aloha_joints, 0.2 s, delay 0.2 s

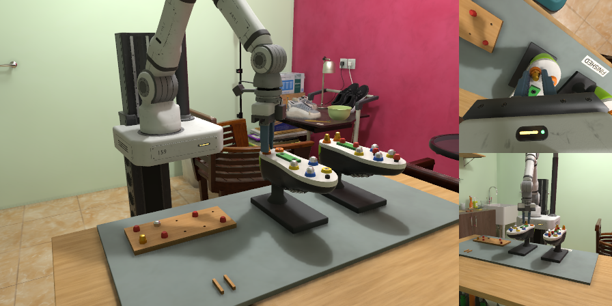R joints -15 25 113 0 42 -17, 522 125 183, -1 0 -100, -53 85 0, 22. Torso joints 541. Base. Camera 1236 -423 445, -82 49 -30, 52 85 -2
[-0.263, 0.440, 1.972, 0.004, 0.737, -0.301, 0.20, 0.541, 0.000, 0.000, 0.000]

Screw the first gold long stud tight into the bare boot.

[-0.262, 0.438, 1.974, 0.008, 0.736, -1.175, 0.20, 0.541, 0.000, 0.000, 0.000]
